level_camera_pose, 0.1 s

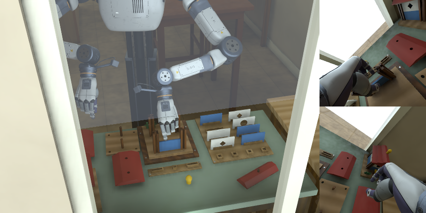R -287 865 1202, 0 100 0, -7 0 -100, 11, tips 15 28 125, 15 65 125, 6 43 74, -10 40 66, -21 39 59. L -17 970 1189, 5 100 -4, -8 4 100, 18, tips 16 -24 125, 15 -69 126, 6 -44 74, -10 -40 66, -22 -39 59. Base. Camera 1066, -2 57 82, 100 4 0
R428716551500600500493500400011t500500500i500500500m500500500r500500500l500500500 L496742547505600496492504600018t500500500i500500500m500500500r500500500l500500500 B500500500

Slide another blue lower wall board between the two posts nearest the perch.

Rl500500499 L497733549505600497491504600017l501500500
